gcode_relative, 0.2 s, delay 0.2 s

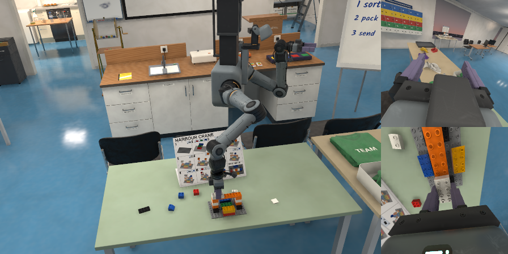R 71 -740 868, 0 0 -100, 40 -92 0, 30. L 518 125 1421, 99 -15 2, -15 -99 3, 94. Base. Camera 351 -1975 2014, -27 82 -50, 96 28 -6

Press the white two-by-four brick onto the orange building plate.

T1 G91 G1 X0.2 Y-2.8 Z5.0 A0.0 B0.0 C0.0 S45.4
